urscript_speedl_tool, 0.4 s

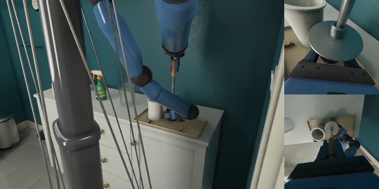R 169 292 1107, 0 100 0, 89 0 -45, 23. L 169 568 1107, -30 48 82, 94 0 34, 71. Base. Camera 604, -1 37 93, 100 2 0

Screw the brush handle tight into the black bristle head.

speedl(in_tool([-0.002, -0.001, -0.001, 0.00, 0.00, 1.90]), a=5) # right
rq_move(255) # right
speedl(in_tool([0.000, 0.000, 0.000, 0.00, 0.00, 0.00]), a=5) # left
rq_move(89) # left
set_base([0.000, 0.000, 0.000])
